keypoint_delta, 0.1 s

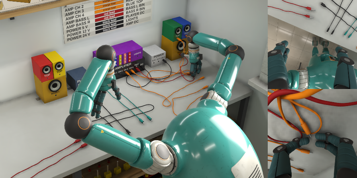R 373 1230 1976, 14 99 -8, 45 1 89, 14, tips 0 -16 130, 12 15 130, -12 15 131. L -92 973 1322, 0 100 0, 59 0 80, 126, tips 0 75 145, 12 -74 147, -12 -74 147. Base. Camera 1231, 1 56 83, 100 -2 0

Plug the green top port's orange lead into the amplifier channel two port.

R497501500504500509495500492t500505500i500496500m500495500 L500500500 B500500500
